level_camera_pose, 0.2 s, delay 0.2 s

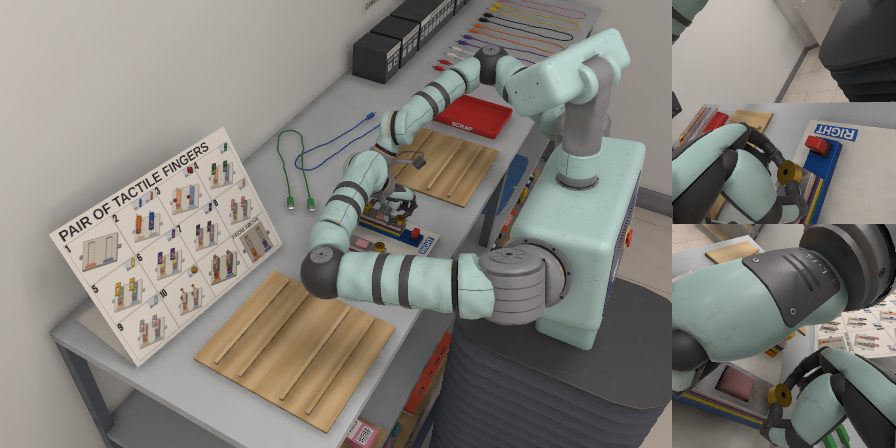R 81 941 1077, 0 100 0, -76 0 -65, 9, tips 16 24 91, 15 54 91, 6 37 53. L 156 941 1038, 0 100 0, -83 0 -55, 9, tips 15 -23 91, 15 -52 92, 5 -38 53. Base. Camera 1847, 1 68 74, 100 -1 0
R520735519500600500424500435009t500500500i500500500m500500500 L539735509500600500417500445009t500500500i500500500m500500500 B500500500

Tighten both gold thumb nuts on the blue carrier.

R521735518500600499420500439010t500499500i500501500 L539736509500600500414500449011t500501500i500498500
